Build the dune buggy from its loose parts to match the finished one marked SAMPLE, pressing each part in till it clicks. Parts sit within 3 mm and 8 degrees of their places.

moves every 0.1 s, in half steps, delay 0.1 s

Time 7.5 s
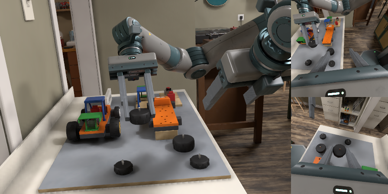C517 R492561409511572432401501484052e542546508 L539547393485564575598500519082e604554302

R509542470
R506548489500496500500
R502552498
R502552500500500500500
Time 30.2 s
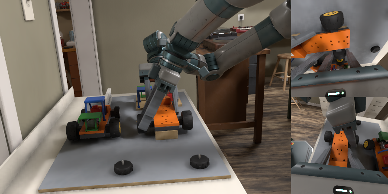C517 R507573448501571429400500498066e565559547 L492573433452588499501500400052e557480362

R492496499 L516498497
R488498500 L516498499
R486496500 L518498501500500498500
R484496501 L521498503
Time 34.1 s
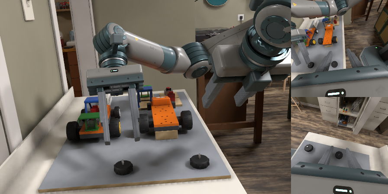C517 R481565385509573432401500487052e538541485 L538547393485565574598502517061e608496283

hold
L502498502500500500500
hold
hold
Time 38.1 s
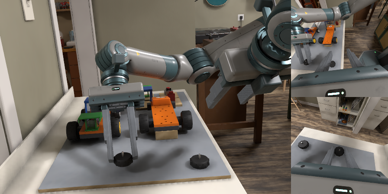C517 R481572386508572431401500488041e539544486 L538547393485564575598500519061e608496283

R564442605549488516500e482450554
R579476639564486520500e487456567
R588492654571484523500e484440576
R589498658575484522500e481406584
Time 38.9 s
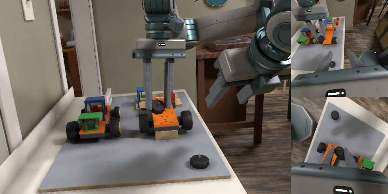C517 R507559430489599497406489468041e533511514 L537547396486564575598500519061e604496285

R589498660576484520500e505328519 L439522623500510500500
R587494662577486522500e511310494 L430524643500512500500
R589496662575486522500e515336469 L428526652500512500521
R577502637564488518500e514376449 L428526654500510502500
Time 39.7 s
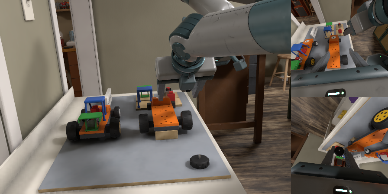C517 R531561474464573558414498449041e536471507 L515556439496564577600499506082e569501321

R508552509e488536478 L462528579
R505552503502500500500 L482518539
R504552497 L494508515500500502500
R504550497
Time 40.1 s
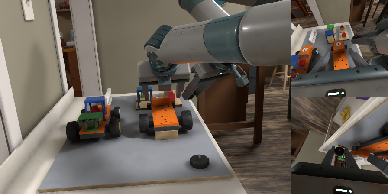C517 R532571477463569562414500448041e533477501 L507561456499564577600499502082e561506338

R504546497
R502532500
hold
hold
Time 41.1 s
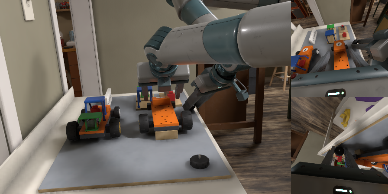C517 R532579477463569562414500448041e532482499 L507561455499564577600500502082e561507338

hold
hold
R502498500500500500510
R502498500500500500507
hold
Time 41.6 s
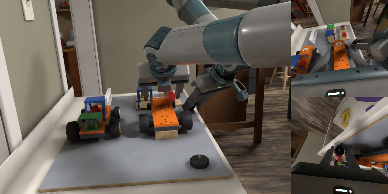C517 R532579477463569562414500448048e532482499 L507561455499564577600500502082e561507338

hold
R502498500493500497500 L504506499
R500498500485500492500 L504524499
R501500504471500482500 L504542499
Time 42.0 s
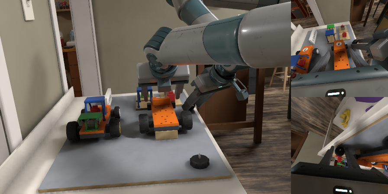C517 R532579477464572559414500448048e532482502 L507562455499564577600500501082e561507338

R501500504457500475500 L502552500498498500500
R501502506448500468500 L504550499
R501500504444500467500 L502540500
R501498504442500467500e567512671 L502528500
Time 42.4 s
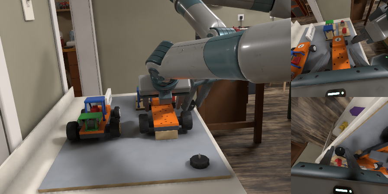C517 R532579478476588541414501448048e536480520 L507570455498565576600500502082e561511338

R500498502442500467500 L502514498
R498496500446500470500
R498496500456500477500
R500496498471500484500
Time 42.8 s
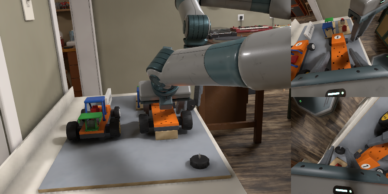C517 R531579479496600507414500448048e550484553 L507573455498565576600500502082e562514338

R502498498485500492500
hold
hold
R502498500500500500460 L504498499500500500460
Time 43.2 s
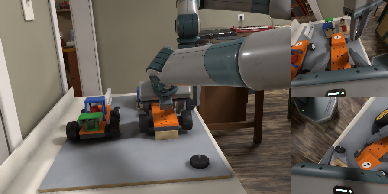C517 R531579478499600500414499448048e553486557 L507573455498565576600500502082e562514338

R502498500500500500460 L504498499500500500460
R504498499500500500460 L502498500500500500460
L502498500500500500490
L502498500500500500490
L502498500500500500490
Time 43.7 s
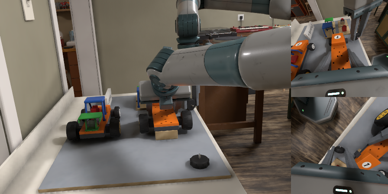C517 R531579479499600500414499448040e553486557 L507573455498565576600500502066e562514338

hold
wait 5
R501498496
hold
hold
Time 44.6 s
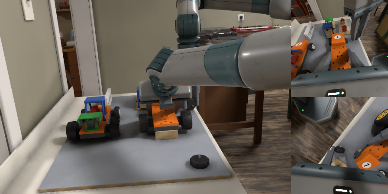C517 R531579478499600500414499448040e553486557 L507573455498565576600500502066e562514338

hold
hold
R504474497
R502448498
R498408498500498500500e512452500
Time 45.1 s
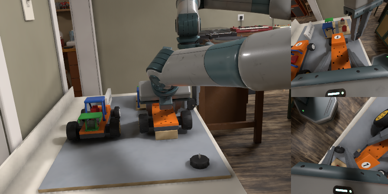C517 R531577478499600499414499448040e553486557 L507573455498564576600500502066e562514338

R489388498502490498500
R462398490502470500500
R430430481502450500500
R405466477502432500500
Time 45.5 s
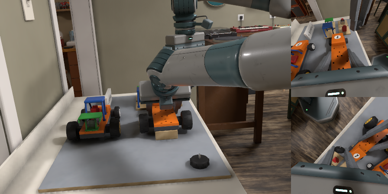C517 R526559477500600500423500436040e554476555 L507573455498564577600500503066e562514338

R391486475500424500500e461504446
R388496474500422500500e458508440
R388498474500420502500e457512436
R388500474501422504500e456516432
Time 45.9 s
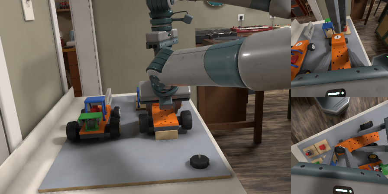C517 R506557472501600500459500409040e548477546 L507573455498564576600500502066e562514338

R393506475501424504500
R414524480500438502500
R439542486500454502500
R468560493500474502500
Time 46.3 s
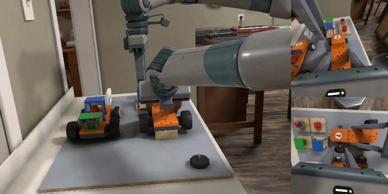C517 R490561469501600500497500400040e541482536 L507573455498564577600500502066e562514338

R487566496
R500566498
R504558499
R504538499
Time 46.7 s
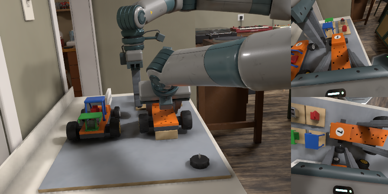C517 R489572468500600500502500400040e540488535 L507573455498564577600500502066e562514338

hold
hold
hold
hold
hold
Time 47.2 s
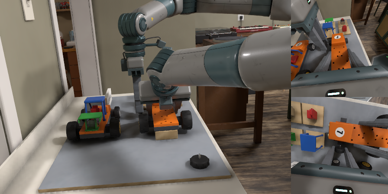C517 R489575468500600500502500400040e540489535 L507573455498564577600500502066e562514338

R502498500500498502500
R500498502498496502500
hold
R502498502
R506498501
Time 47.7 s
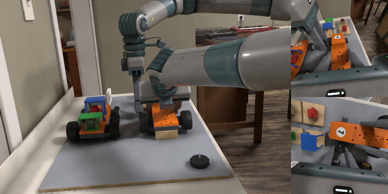C517 R489575469499600499504499400040e540489536 L507573455498564577600500502066e562514338

R510498500
R514498500
R516498499
R516498499
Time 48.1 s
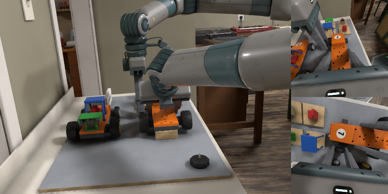C517 R490575469499600499504499400040e540489537 L507573455498564577600500502066e562514338

R516498497 L500498498
R516498499e500494498 L498498498
R516498499 L493498497
R516498499 L491498497
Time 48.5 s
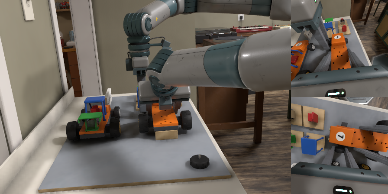C517 R492575469499600499504499400040e541488538 L507573455499564577600500501066e562514339

R518498499 L488498498
R518498497 L486498498
R520498497 L482498499
hold
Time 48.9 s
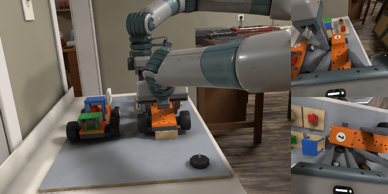C517 R493575470497600499503500400040e542488539 L507573455502564576600499498066e561515340

R519498495501498496500
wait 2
R507498493 L491498497
R499498494 L502498498
R497498494 L504498497
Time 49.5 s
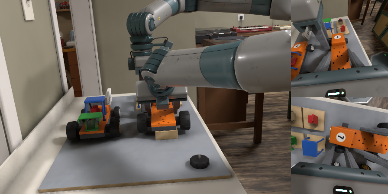C517 R493575470498600500503500400040e541488538 L507573455502565576600499498066e561515340

R499498496500500498510 L504498497500492500516
R500498498500502500509
L504498499
hold
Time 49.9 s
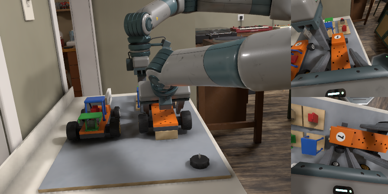C517 R492575469499600499504499400049e541488538 L507573455499565576600499502082e562514338

hold
hold
L501474492
R502494500 L503450483
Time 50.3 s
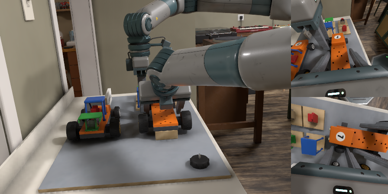C517 R492575469499600499504499400049e541488537 L507572455498565576600499503082e562513338

R502470500 L512420460
R503440495 L528412435500498502500
R511408480497506496500 L547422401500494502500
R519396456494516489500 L563442376500490500500e565456374
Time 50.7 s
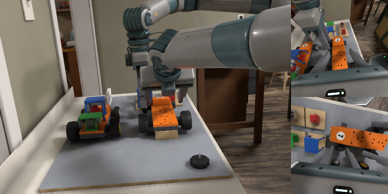C517 R492567469500600499503499400049e542485538 L510559445496565576600501504082e566504327

R538424411486534476500 L573460362502488498500
R552466370480548465500e470504430 L576468358502490498500e594472369
R565504339474560456500e465532423 L578472360500490500500
R567514329470564452503e468542428 L576470360500490500500
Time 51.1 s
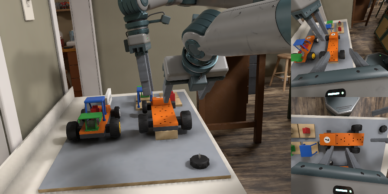C517 R500559450515598487478491403049e538483528 L523553421491564576599500512082e582498304

R569516327470566450500 L577470364500490498500
R569516325468566453500 L572474371500490498500
R569516325468568453500 L560478395500492498500
R567518327468568453500e486568464 L546484422
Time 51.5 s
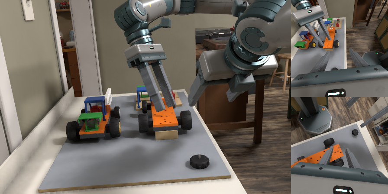C517 R510561423531588465444487418052e535489520 L534548401486564575598500518082e597496289

R564516331468566453500 L527490457
R557516343471562456500
R545518377476548465500 L504498497
R531520418482534477500
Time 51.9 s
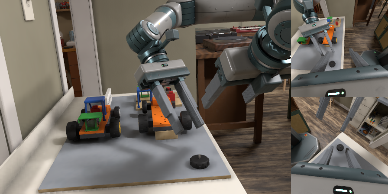C517 R522565392534569436413497450052e532503512 L538547393486564575598500519082e608496283

R518514459490518487500
R509508482
hold
hold
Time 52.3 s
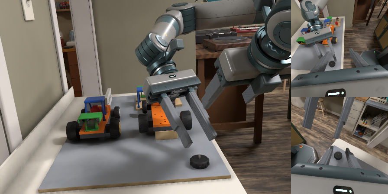C517 R524567387533565431410500457052e532506511 L538547393486564575598500519082e608496283

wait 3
R501498504 L503498504
R501498506
hold
hold
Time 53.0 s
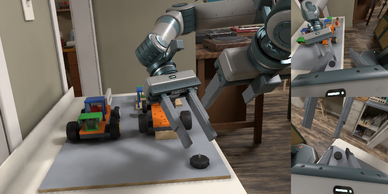C517 R524567387532565431409500457052e532507511 L538547393486564575598500519082e608496283

hold
hold
R502514502
R503532504
R503550504498500500500
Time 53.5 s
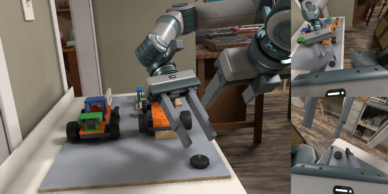C517 R524568387532565431410500457052e532508512 L538547393486564575598500519082e608496283

R502552502e501534492
R502546502e501528492
R502532502500502500500e501522492
R502518502e501518496
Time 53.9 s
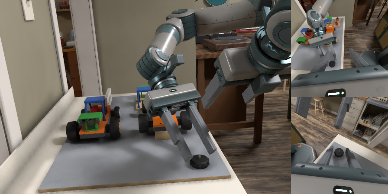C517 R524577387532564430410500457052e532513511 L538547393486564575598500519082e608496283

R502508502e502514498
Re499504494
hold
R500498502500500500460
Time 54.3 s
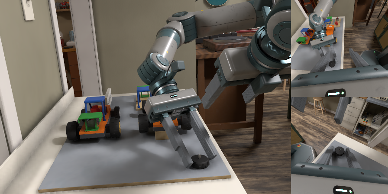C517 R524579387532564430409500458052e532514511 L538547393486564575598500519082e608496283

R500498502500500500460
R502498502500500500460
hold
hold
hold
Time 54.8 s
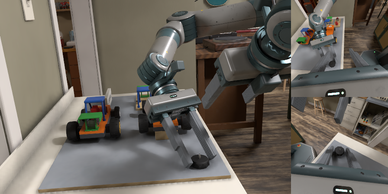C517 R524579387532564430409500458044e532514511 L538547393486564575598500519082e608496283

R502498502500500500490
R500498502500500500490
R500498502500500500490
hold
hold
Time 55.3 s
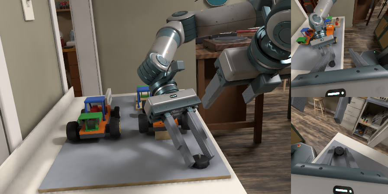C517 R524579387532564430409500458041e532514511 L538547393486564575598500519082e608496283

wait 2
R502472502
R502442502
R501398504
R500376512502498502500
R487382547510494511500
